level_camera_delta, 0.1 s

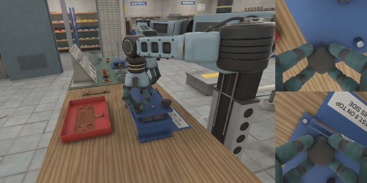R 52 299 780, 0 100 0, 74 0 -67, 18, tips 19 -17 129, 19 17 129, -19 18 129, -19 -18 130. L -9 298 540, 0 100 0, 99 0 -16, 19, tips 19 18 129, 19 -18 129, -19 -17 130, -19 17 130. Base. Camera 1291, -1 41 91, 100 3 0

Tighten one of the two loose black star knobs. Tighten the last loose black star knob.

R500498499500548500487t500502499i500496499m500496499r500504499 L500499500500548500487t500498500i500504499m500504499r500496499 B500500500
